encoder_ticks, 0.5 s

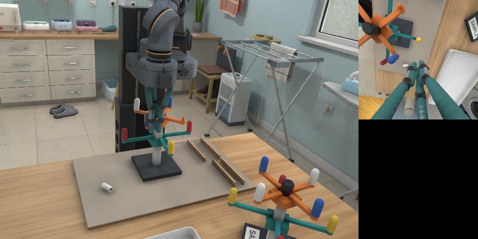R joints -14 45 42 71 -22 79 -19, 599 -189 1070, 0 0 -100, 56 83 0, 9. Torso joints 859. Base. Camera 1320 -473 1467, -81 40 -43, 41 91 9
1885,2558,2530,2853,1794,2944,1836,9,859,0,0,2048

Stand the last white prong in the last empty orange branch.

1875,2612,2563,2881,1825,2866,1892,12,859,0,0,2048
